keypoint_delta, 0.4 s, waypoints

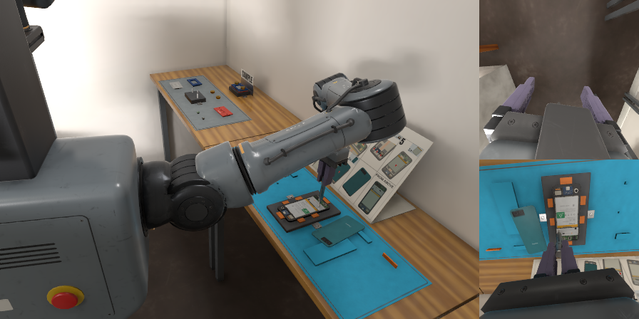R 272 613 840, 0 100 1, -53 0 84, 14. L -365 800 838, 0 100 0, 98 0 19, 94. Base. Camera 1572, 2 55 84, 100 -3 0

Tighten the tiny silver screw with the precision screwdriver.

R500492501501500511498500485 L500500500 B500500500
